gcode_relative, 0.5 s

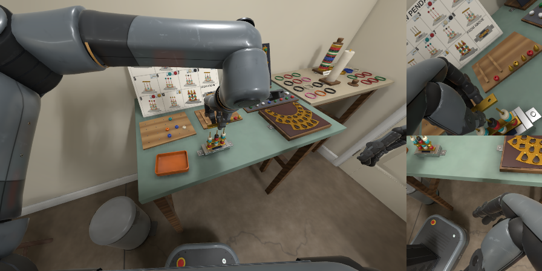R 265 -435 1015, -60 47 -65, 79 25 -56, 96, tips 17 -13 122, 29 106 123, 6 107 125, -18 107 121. L 464 -65 978, 6 1 -100, -96 -28 -6, 10, tips 17 -34 123, 25 -60 125, 6 -60 124, -13 -42 57. Base. Head -2 46. Camera 130 -3 1268, 69 -2 -72, -4 -100 0

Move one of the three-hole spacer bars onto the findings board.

T2 G91 G1 X96.4 Y6.9 Z-25.5 A0.0 B0.0 C0.0 S0.0
